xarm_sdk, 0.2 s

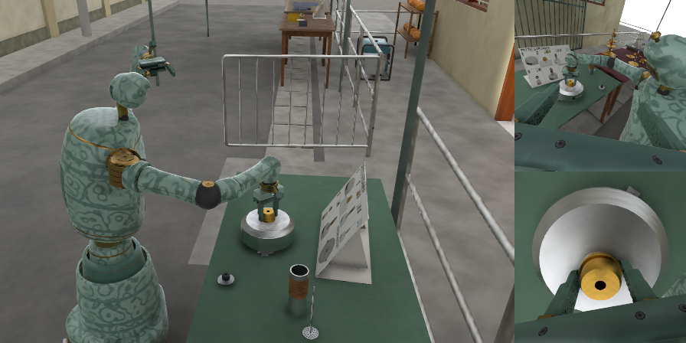R 614 -286 102, 0 0 -100, -95 -33 0, 57. L 293 248 533, 24 -94 -24, -97 -24 -2, 110. Base. Camera 157 -1676 1048, 25 85 -46, 96 -28 0
right.set_servo_cartesian([613.9, -285.9, 102.1, 180.0, 0.0, -70.9])
right.set_gripper_position(444)
left.set_servo_cartesian([292.9, 248.1, 533.0, -175.9, -75.8, -79.9])
left.set_gripper_position(850)
base.move(0.0, 0.0, 0.0)

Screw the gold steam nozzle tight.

right.set_servo_cartesian([613.0, -285.7, 101.5, 180.0, 0.0, -71.4])
right.set_gripper_position(660)
left.set_servo_cartesian([292.6, 248.0, 533.2, -175.8, -75.8, -80.0])
base.move(-0.1, 0.1, 0.0)
